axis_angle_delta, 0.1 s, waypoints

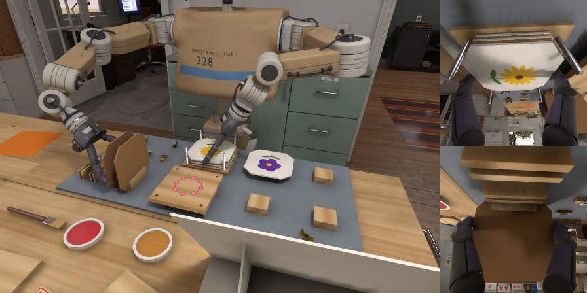R 552 -155 64, 0 73 -68, -100 0 0, 126, tips 0 -77 145, 0 78 145. L 371 59 49, 1 -50 -87, 100 0 1, 126, tips 0 76 145, 0 -77 145. Base. Camera 1062 298 482, -83 -26 -50, -30 95 0

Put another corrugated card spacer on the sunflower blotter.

right position: 0.0 0.0 0.0; rotation: -0.05 -0.43 0.90 0.4; gripper: 12.3; thumb: 0.0 0.3 0.1; index: 0.0 -0.8 0.3
left position: 0.0 0.0 0.0; rotation: -0.04 -0.41 0.91 0.1; thumb: 0.0 0.4 -0.2; index: 0.0 -0.2 -0.2
base: 0.0 0.0 0.0
